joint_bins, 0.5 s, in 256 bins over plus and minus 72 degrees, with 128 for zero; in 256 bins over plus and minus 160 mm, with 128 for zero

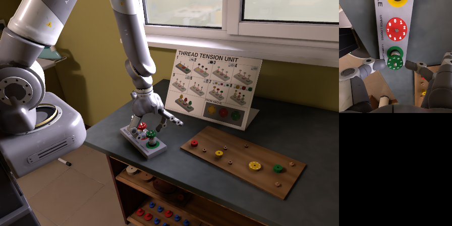R joints 18 34 19 136 -49 18 44, 421 -1 835, 0 0 -100, 99 -13 0, 45, tips 0 -36 157, 30 121 160, 0 33 160, -30 121 161. Torso joints 801. Camera -31 -678 1406, 54 66 -51, 74 -67 -9

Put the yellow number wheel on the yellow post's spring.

149 125 140 122 134 141 103 77 128 128 128 128 129 126 128 128 128 128 129 127 128
